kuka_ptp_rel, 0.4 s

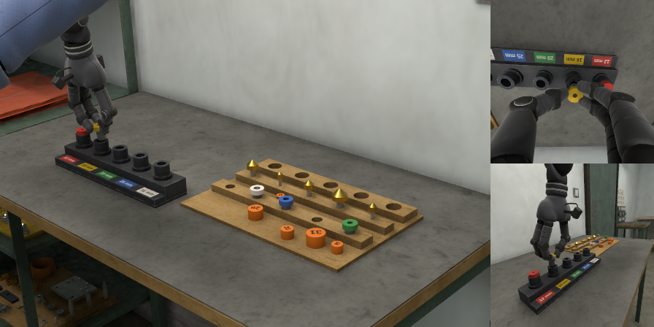R joints 117 8 -107 119 -65 6 104, 598 140 115, 17 8 -98, -12 99 5, 14, tips 0 -17 176, 15 17 176, -15 22 177. Torso joints 624. Camera -223 -1445 751, 57 72 -39, 78 -63 -4

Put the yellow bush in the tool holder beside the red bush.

PTP_REL {A1 -0.35, A2 -0.16, A3 -0.10, A4 0.28, A5 0.03, A6 -0.52, A7 0.35}
GRIP(0.0)
